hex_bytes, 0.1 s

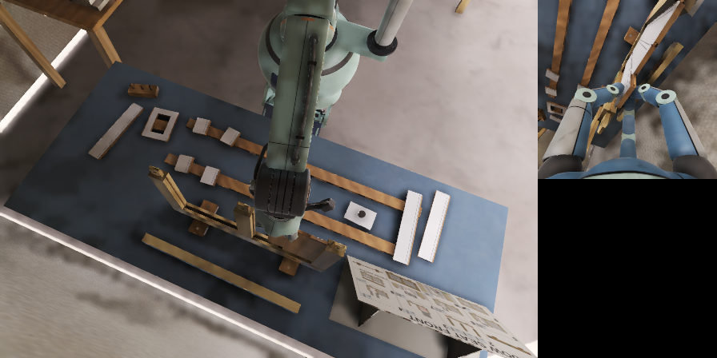R 44 709 191, 4 100 6, -39 8 -92, 5, tips 0 -13 147, 6 7 144, -6 7 144. Base. Camera 1026, 3 92 38, 100 -3 0

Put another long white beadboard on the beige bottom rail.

7FB80385B800800800FFF800800800800800800800800800800800800
